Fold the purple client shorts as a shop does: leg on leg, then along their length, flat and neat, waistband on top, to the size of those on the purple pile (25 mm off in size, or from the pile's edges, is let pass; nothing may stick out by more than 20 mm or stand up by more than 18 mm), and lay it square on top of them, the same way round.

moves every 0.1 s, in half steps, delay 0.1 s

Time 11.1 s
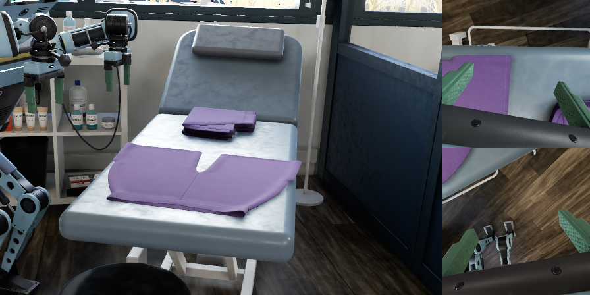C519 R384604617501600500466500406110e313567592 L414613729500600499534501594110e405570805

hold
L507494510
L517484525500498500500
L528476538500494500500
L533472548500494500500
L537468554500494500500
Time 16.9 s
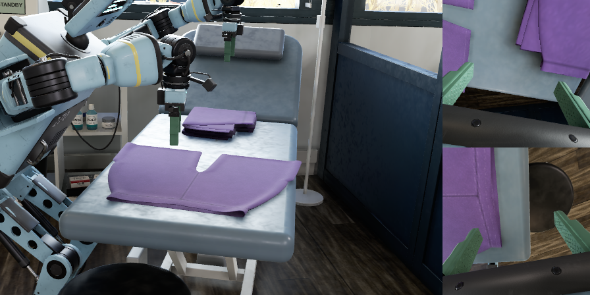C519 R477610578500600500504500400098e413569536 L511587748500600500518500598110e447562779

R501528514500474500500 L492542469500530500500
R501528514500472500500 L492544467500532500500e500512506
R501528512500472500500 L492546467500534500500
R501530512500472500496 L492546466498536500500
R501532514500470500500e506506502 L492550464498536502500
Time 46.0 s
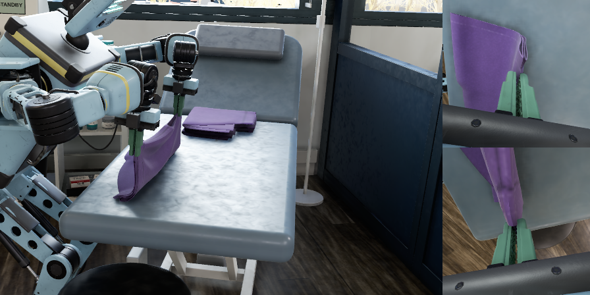C519 R449631599492600501598508481005e414589533 L470631706492600502598508481003e454586778

R538540492502500504500e514512509 L538540492500500504500e513518483
R536540494500500506500 L536540494502500506500
R536540494500500506500 L536540494502500506500
R536540492502500506500 L536538494502500506500
R534536492502500506500 L534536494502500506500
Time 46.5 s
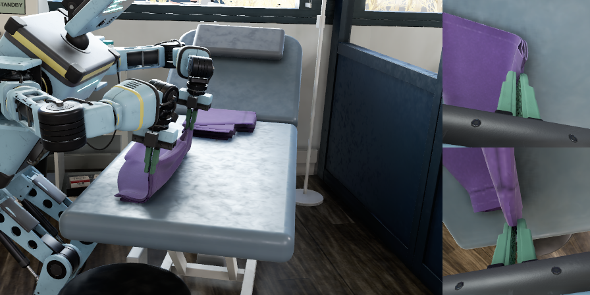C519 R459642597486599502597514481005e419593536 L480642704486599503597514481003e458591773

R534534494502500506500 L532534494502500506500
R532532496502500506500 L532534494502500506500
R532530494500500506500 L532532494502500506500
R532528494500500504500 L532530494
R530528494502500504500 L530526494500500504500
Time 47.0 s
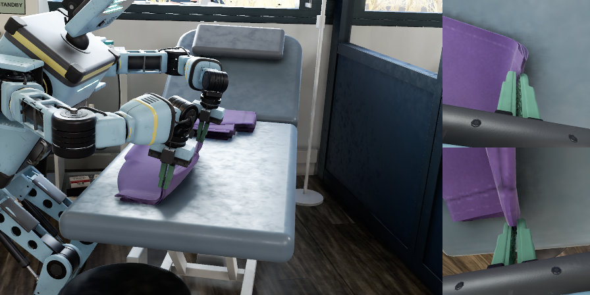C519 R469652596480598504596521481005e424598541 L489652702479598504596521482003e462595766

R528524494502500504500 L528524494500500504500
R528522494500500504500 L528522496502500504500
R526520495500500504500 L526520495502500504500e512502473
R524518495 L524518495
R522516495500500502500 L522514495500500502500
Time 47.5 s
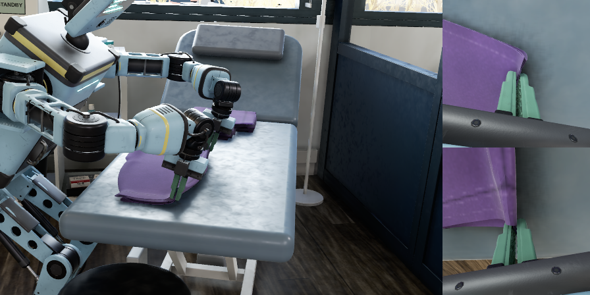C519 R477658594475597505595525481005e428601546 L497658700475597505595525482003e465598759

L512510499
R504502500
L500500500
hold
hold
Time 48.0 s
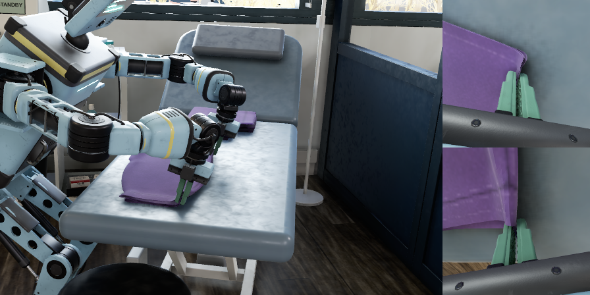C519 R480660593474597504595526481005e430602548 L500660700474597505595526482003e466599756

R502500498500500498512 L502500500500500498513
R506500498500500496530 L506500498498500496532
R510500499500500494500 L510500499498500494500
R512502499499500490530e498488496 L512500499498502492533
R514500497497500488500e498490496 L514498497499502488500
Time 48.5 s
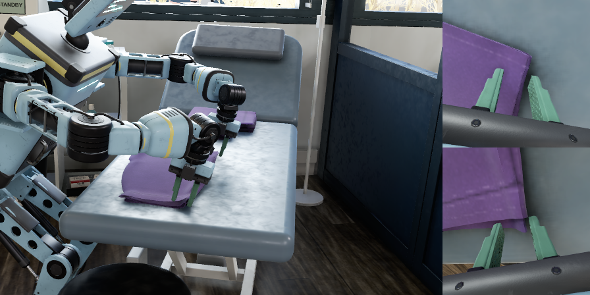C519 R481661593478597505596523481042e430602547 L502661699478597504596523482042e466599757

R516498497497500488523 L516498497497500486522
R516498499499500488500 L518498497497500486500
R516496497499500486509 L516496497497500488508
R516490497497500486500 L514490497497500488500
R512484499497500486500 L512484497497500486500
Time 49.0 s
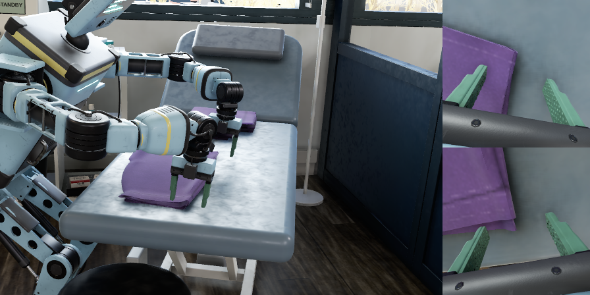C519 R485660592490599502598510481078e429601546 L506660699490599502598510481077e466598758

R510472499499500486500 L510472499499500486500
R506460498499500488500 L506460498499500488500
R498444500498500492500 L498446500498500492500
R490436501 L490438501e495466512
R484436503e494466494 L484436503
